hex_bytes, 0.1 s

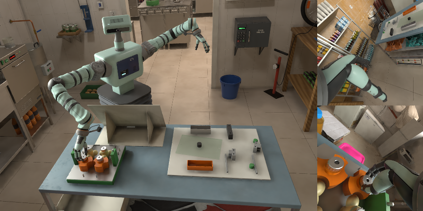R -468 898 993, 0 100 0, -40 0 -92, 24, tips 13 21 105, 20 58 105, 6 57 106. L 256 673 1804, 0 100 0, -69 0 72, 81, tips 13 10 103, 18 -89 104, 3 -89 105. Base. Camera 1003, -5 53 85, 100 9 0

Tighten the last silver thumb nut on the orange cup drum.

800800800800800800EC881988A7B37F97B17EA7FD7B37E2800800800800800800000800800800800800800800800800800800800
